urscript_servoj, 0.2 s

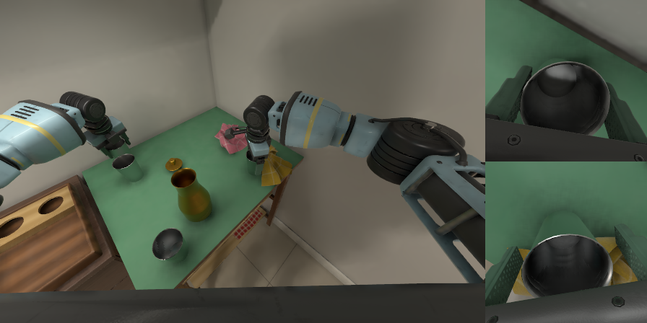R joints 111 14 -92 73 82 -82 -43, 587 -50 59, 7 2 -100, 97 22 7, 96. L joints 101 46 -73 59 65 -80 73, 656 477 62, 19 18 -96, 86 -51 7, 69. Torso joints 404. Base. Camera 193 -1 506, 66 -1 -75, -2 -100 0
servoj([1.9306, 0.2401, -1.6114, 1.2716, 1.4391, -1.4254, -0.7496]) # right
rq_move(32) # right
servoj([1.7659, 0.7988, -1.2780, 1.0231, 1.1383, -1.3987, 1.2658]) # left
rq_move(96) # left
set_torso([0.404])
set_base([0.000, 0.000, 0.0000])

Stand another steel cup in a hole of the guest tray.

servoj([1.9305, 0.2378, -1.6111, 1.2655, 1.4397, -1.4253, -0.7538]) # right
rq_move(121) # right
rq_move(121) # left
set_base([0.000, 0.000, 0.0003])
